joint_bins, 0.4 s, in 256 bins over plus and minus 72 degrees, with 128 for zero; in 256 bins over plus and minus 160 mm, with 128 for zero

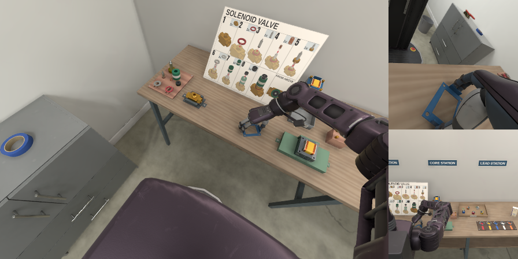R joints 80 18 -105 63 129 -68 -95, 490 -6 713, 0 0 -100, -59 81 0, 68, tips 13 1 104, 20 81 105, 6 81 105, -8 33 51, -18 33 46. Torso joints 532. Base. Camera 108 34 1235, 42 26 -87, 53 -85 0

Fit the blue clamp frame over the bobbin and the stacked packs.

131 136 128 138 127 134 140 166 128 128 128 128 128 128 128 128 128 128 128 126 127 129 126 128 128 128 128
